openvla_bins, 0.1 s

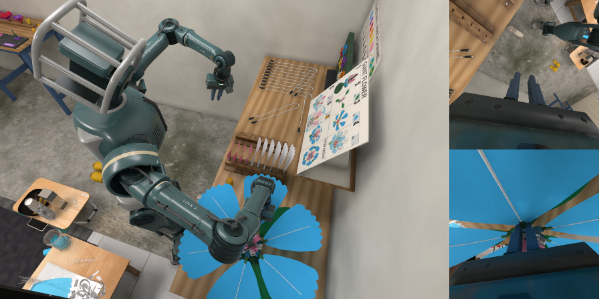R 116 304 972, -10 85 51, 95 24 -21, 9. L -41 -239 1142, -21 51 83, -96 4 -27, 17. Base. Camera 1877, -3 -59 -81

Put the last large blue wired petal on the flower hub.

128 130 128 128 128 128 0 128 128 128 128 128 128 40 128 128 128
